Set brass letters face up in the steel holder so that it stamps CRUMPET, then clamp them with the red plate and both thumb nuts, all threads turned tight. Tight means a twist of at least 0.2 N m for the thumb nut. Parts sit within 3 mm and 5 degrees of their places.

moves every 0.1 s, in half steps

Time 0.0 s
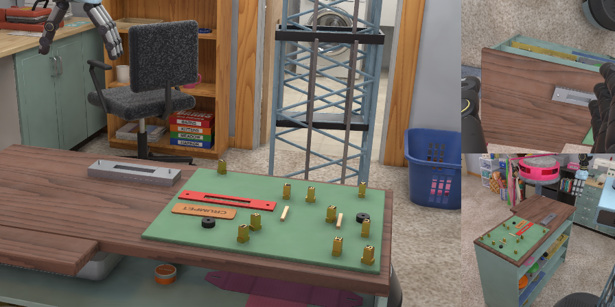C522 R409578629500600500600500492152t500408676i530590678m500590678r470590678e460427695

hold
Ri500503499r500503499
Ri500513494r500513494
Ri500520490r500520490
Ri500527483r500527483
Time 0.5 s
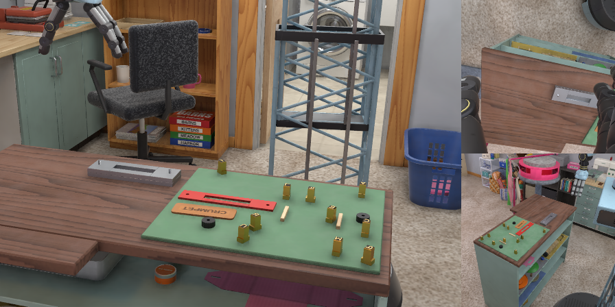C522 R409578629500600500600500492152t500408676i530606671m500590678r470606671e460427695

Ri500521485r500521485
Ri500513489r500513489
Ri500507494r500507494
hold
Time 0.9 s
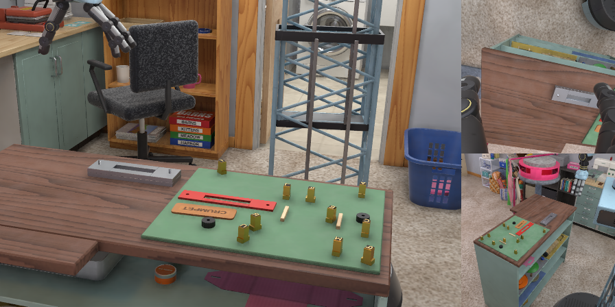C522 R409578629500600500600500492152t500407676i530624657m500590678r470624657e460427695

hold
R507502497t500504500m500497500
R516506494500502500500t500507500m500493500
R529512488500508500500t500510500m500490500
R542516485500518500500t500510499m500490499
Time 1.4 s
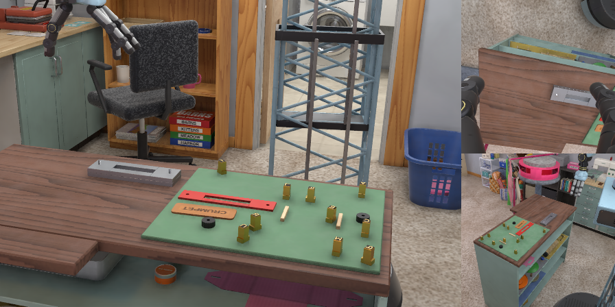C522 R413580628500600500599500489145t500415676i530625657m500582679r470625657e460427693

R548518482500530500500t500509499m500490499
R548518482500542500500t500508500m500490500
R547518481501548498500t500507500m500490500
R542516485501548498500t500506500m500490500
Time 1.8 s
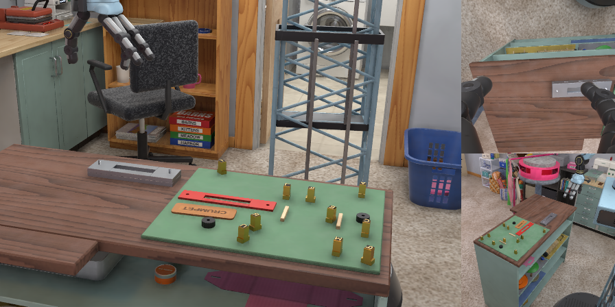C522 R423584624500600500592500461121t500425676i530625657m500570678r470625657e462423683

R538514487500548500500t500507500m500489500
R538514487500550500500t500507500m500489500
R536514486498550499500t500508499m500489500
R536514486499550497500t500509500m500489500
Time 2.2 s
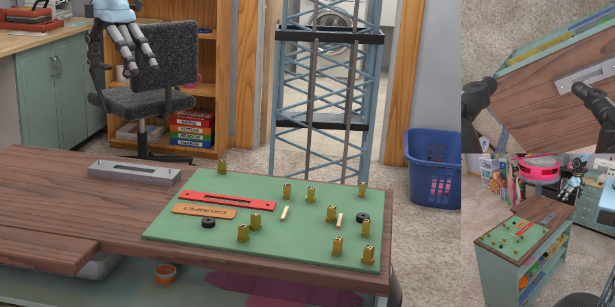C522 R431588621500600499571499429100t500433676i530625657m500556678r470625657e465420673

R535514487501550498500t500509500m500489500
R538514487500548500500t500509500m500488500
R538514487500548500500t500509500m500488500
R538512487500550500500t500509500m500488500
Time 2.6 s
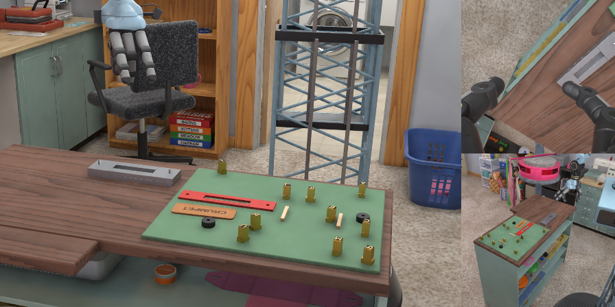C522 R439591618500600499539499408076t500443676i530625657m500542678r470625657e469418662

R535514487500550500500t500509500m500488500
R536514486500548500500t500510500m500489500
R538516487500548500500t500511500m500489500
R538514487500550500500t500511500m500495500
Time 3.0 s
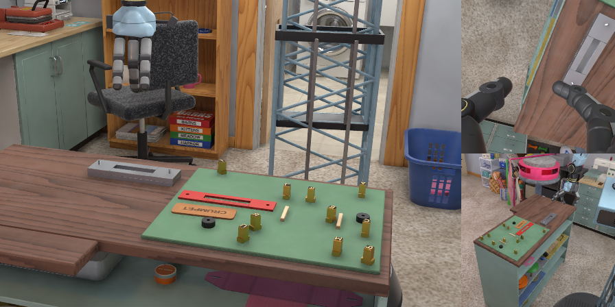C522 R447594615500600498501498400052t500453676i530625657m500528678r470625657e473417650

R538514487500550500500t500512500m500495500
R536514486500548500500t500512500
R536514486500548500500t500512500
R537514489499550502500t500505500
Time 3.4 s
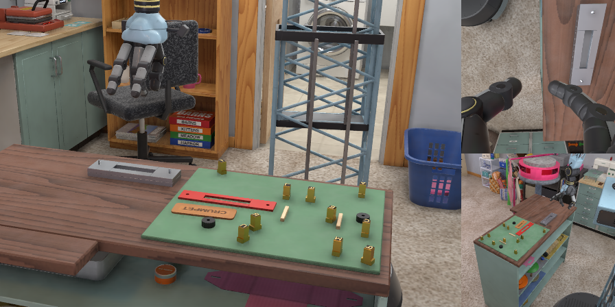C522 R455597612499600498464498407034t500467676i530625657m500524678r470625657e478418639

R534514489498544499500t500503499i500498502m500493498r500498502
R521508495498526499500t500502500i500500501m500499500r500500501
R506504499498508499500t500505500m500501501
R500500500t500505499i500498501m500496499r500498501
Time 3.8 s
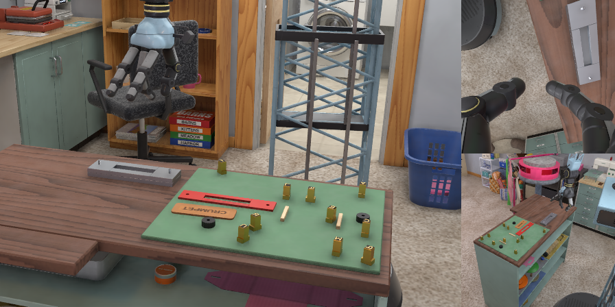C522 R459599611499600497444497417027t500471676i530625657m500522678r470625657e481418635

Rt500501500i500499500m500502500r500499500
Rt500501500i500502498m500501500r500502498
Rt500501500i500503497m500504501r500503497
Ri500503497r500503497
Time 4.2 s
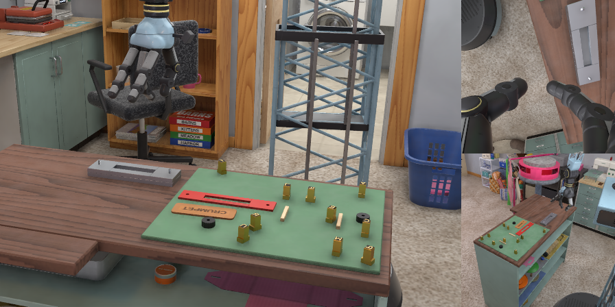C522 R459599611499600497445497417026t500473676i530620661m500522678r470620661e480419635

R500500500500498500500i500503497r500503497
R502500501500494500500i500503497r500503497
R503502499502492501500i500503497r500503497
R503502499502490501500i500503497r500503497
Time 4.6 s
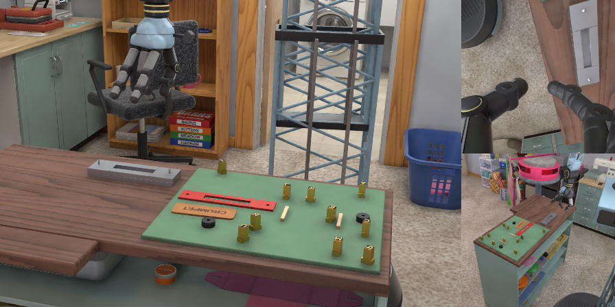C522 R459599611499600497448497415026t500474676i530617663m500523678r470617663e481419634

R504502498502488501500i500503497r500503497
R504502498502484501500i500505496r500505496
R504504498502482501500
R506504499502480501500r500506495
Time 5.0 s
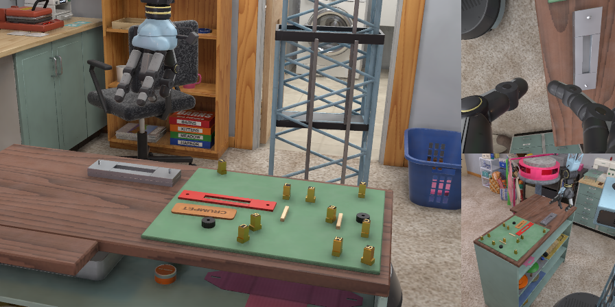C522 R460600610499600498458498409026t500474676i530619662m500523678r470619662e481419633

R506504499502476501500i500505495r500505495e502502494
R507504497502472504500i500504496r500504496e503504492
R506506494502470504500i500504496r500504496
R507506493503468502500i500503497
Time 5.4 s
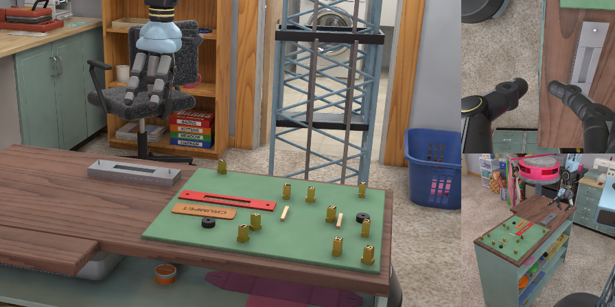C522 R462601610497600499477499403026t500474676i530620661m500523678r470620661e482420631

R507506493503466502500
R509506494503464502500
R511506495503462502500i500503497
R509506494503458502500i500503497
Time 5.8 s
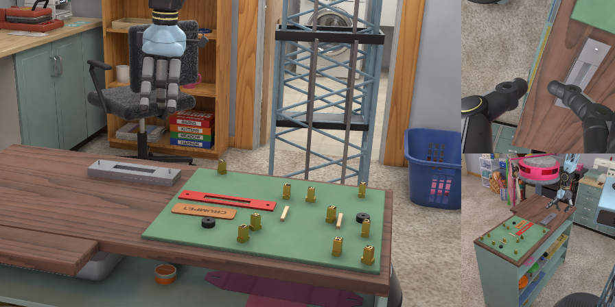C522 R463603608496600501505501400026t500474676i530619662m500523678r470621660e484421628

R510508492503456502500i500503497e510506482
R511508491503456502500i500507494e510508482
R511508491503454502500e512508479
R512508489505450503500i500508493e513508477
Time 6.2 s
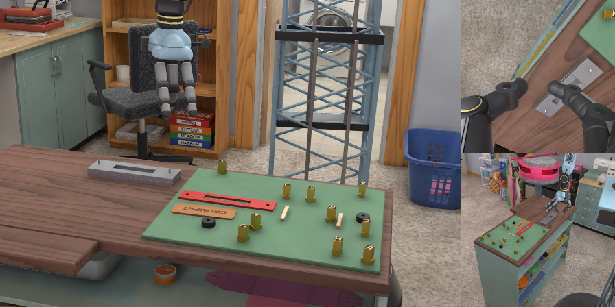C522 R466604606494600501539504408026t500474676i530622660m500523678r470621660e486422624

R515510488505450503500i500503497e513508477
R515508488504450501500e516508477
R515508488504448501500e517506475
R516508487504446501500e516508477
